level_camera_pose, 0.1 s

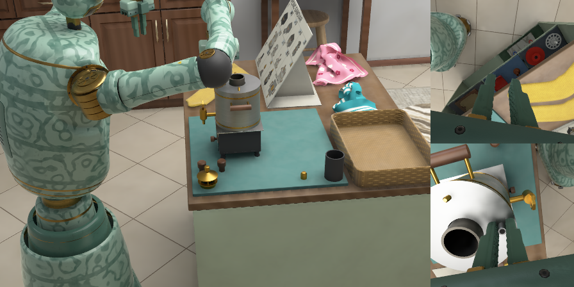R -19 776 1673, -1 100 2, -100 -1 -6, 11. L -294 767 2074, -1 100 0, 74 1 68, 19. Base. Camera 1024, -2 51 86, 100 4 0
R495694668499600502400499494011 L426692768499600500574501568019 B500500500

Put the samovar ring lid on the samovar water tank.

R495694668499600502400499494022
